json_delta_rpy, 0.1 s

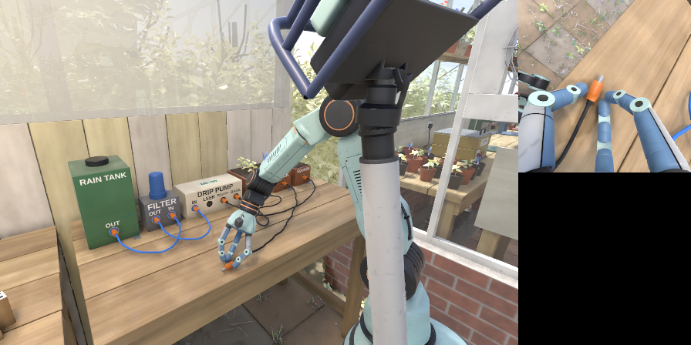R 378 147 25, 2 58 -82, 100 0 3, 19, tips 0 -36 147, 8 4 147, -7 4 147. Base. Camera -129 603 527, 61 -72 -32, -76 -65 1

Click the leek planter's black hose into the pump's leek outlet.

{"arm": {"position": {"x": 0.2, "y": 0.0, "z": -3.0}, "grip": 0.13}}
